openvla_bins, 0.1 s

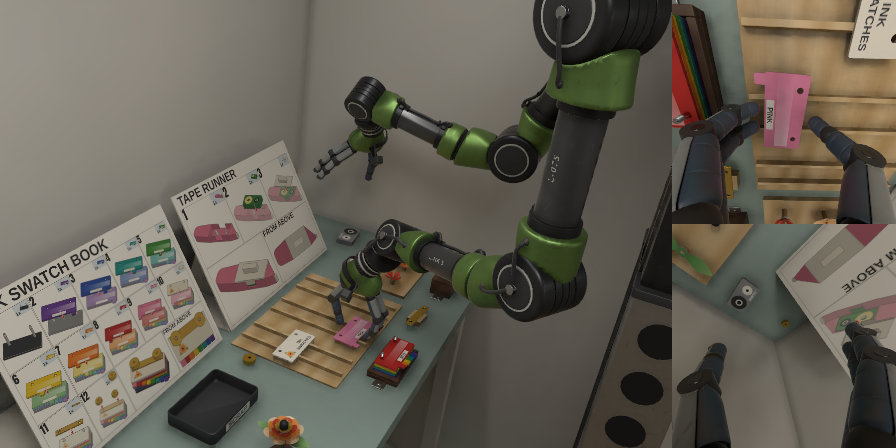R 23 -125 1646, -45 66 61, -82 -4 -57, 126, tips 0 -75 146, 12 74 147, -12 74 147. L 40 209 1399, -9 88 46, -86 -31 41, 54, tips 0 36 145, 12 -35 147, -12 -35 147. Base. Camera 1675, 9 -88 -46

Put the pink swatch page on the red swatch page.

128 128 128 128 128 128 255 128 128 128 128 128 128 128 128 128 128 130 129 128 128 128 108 128 128 128 128 128 128 128 128 128 128 128 128
